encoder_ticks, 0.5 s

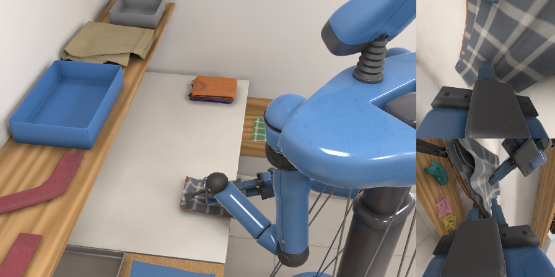R joints -35 -21 107 61 -23 -154, 384 90 780, 55 80 -24, 14 20 97, 28. L joints 11 -17 128 21 -81 -125, 430 201 782, 53 -26 -81, -72 36 -59, 0. Torso joints 578. Base. Camera -619 1016 2083, 63 -48 -62, -60 -80 2
1652,1814,3270,2741,1783,295,28,2171,1849,3506,2290,1123,625,0,578,0,0,2048

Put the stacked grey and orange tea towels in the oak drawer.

1646,1825,3258,2744,1789,292,28,2170,1850,3504,2290,1122,626,0,578,0,0,2048
